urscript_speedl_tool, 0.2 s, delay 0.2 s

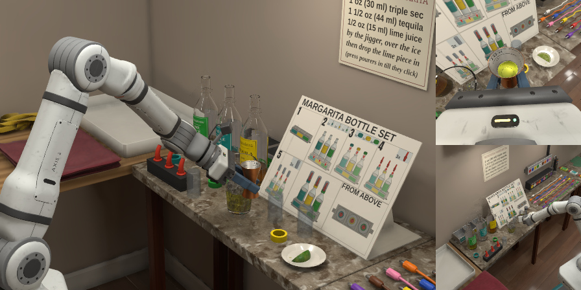R 86 742 1537, 81 58 -1, -1 0 -100, 31. Base. Camera 865, 0 38 92, 100 0 0

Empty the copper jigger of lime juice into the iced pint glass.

speedl(in_tool([0.088, -0.120, -0.054, -0.25, -0.01, 0.19]), a=5)
rq_move(189)
set_base([0.000, 0.000, 0.00])
